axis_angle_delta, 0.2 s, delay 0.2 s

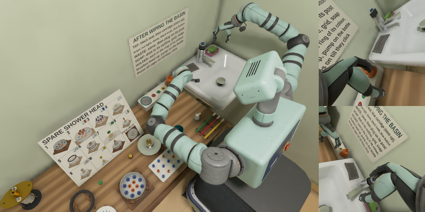R 521 -382 313, 0 0 -100, 94 34 0, 52, tips 12 7 105, 17 71 106, 3 71 105. L 554 -89 133, 1 -1 -100, -82 57 -1, 57, tips 13 -5 105, 20 -74 106, 5 -74 105. Base. Camera 50 517 968, 46 -39 -80, -69 -73 -4

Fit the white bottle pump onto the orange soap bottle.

right position: 0.0 0.0 0.0; rotation: -0.97 -0.07 -0.23 0.1; gripper: 5.2; thumb: 0.1 0.0 0.0; index: 0.0 0.0 0.0; middle: 0.0 0.0 0.0
left position: -11.3 2.5 -2.6; rotation: 0.08 0.16 0.98 4.4; gripper: 5.7; thumb: 0.0 0.0 0.0; index: 0.0 0.0 0.0; middle: 0.0 0.0 0.0
base: 0.0 0.0 0.0
